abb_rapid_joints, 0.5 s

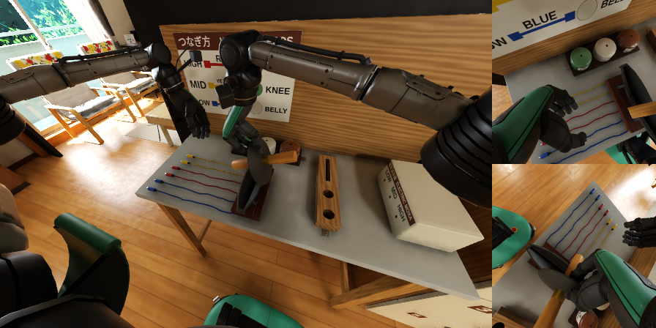R joints 105 -11 -85 63 94 -91 -23, 443 153 184, 11 -53 -84, -9 84 -54, 9, tips 15 30 124, 21 55 127, 6 54 125, -12 50 123, -27 49 110. L joints 128 66 -122 82 118 -82 27, 487 352 172, -55 -40 -73, -79 -5 61, 44, tips 15 -17 125, 21 -77 125, 4 -76 126, -12 -77 121, -28 -79 109. Torso joints 232. Base. Camera 141 36 465, 64 30 -71, 38 -92 -5
T_ROB_R: MoveAbsJ [105.4,-10.6,-85.3,63.4,94.5,-90.9,-23.5], vmax, fine, tool0;
T_ROB_R: g_MoveTo 9.2;
T_ROB_R: Set_thumb [14.7,30.0,124.2];
T_ROB_R: Set_index [21.1,54.5,126.7];
T_ROB_R: Set_middle [5.7,53.8,125.1];
T_ROB_R: Set_ring [-11.8,49.9,122.5];
T_ROB_R: Set_little [-27.2,49.2,109.6];
T_ROB_L: MoveAbsJ [127.7,66.3,-121.9,82.2,118.2,-81.8,27.5], vmax, fine, tool0;
T_ROB_L: g_MoveTo 44.3;
T_ROB_L: Set_thumb [14.7,-17.3,124.5];
T_ROB_L: Set_index [21.4,-76.8,125.0];
T_ROB_L: Set_middle [3.7,-76.5,125.5];
T_ROB_L: Set_ring [-12.4,-76.7,121.3];
T_ROB_L: Set_little [-27.8,-78.9,109.4];
Set_torso [231.8];
Set_base [0.0,0.0,0.0];

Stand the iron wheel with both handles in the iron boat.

T_ROB_R: MoveAbsJ [105.7,-10.0,-85.1,64.3,94.6,-91.3,-23.1], vmax, fine, tool0;
T_ROB_R: g_MoveTo 0.0;
T_ROB_R: Set_thumb [15.8,69.8,104.2];
T_ROB_R: Set_index [19.0,25.2,111.2];
T_ROB_R: Set_middle [5.1,41.0,117.9];
T_ROB_R: Set_ring [-10.8,43.0,119.2];
T_ROB_R: Set_little [-27.1,49.2,109.6];
T_ROB_L: MoveAbsJ [128.1,66.4,-121.8,83.0,117.9,-81.8,28.2], vmax, fine, tool0;
T_ROB_L: g_MoveTo 44.2;
T_ROB_L: Set_thumb [15.0,-17.3,124.1];
T_ROB_L: Set_middle [3.7,-76.4,125.6];
T_ROB_L: Set_ring [-12.4,-76.9,121.3];
T_ROB_L: Set_little [-27.8,-79.0,108.7];
Set_base [-3.6,51.5,0.0];
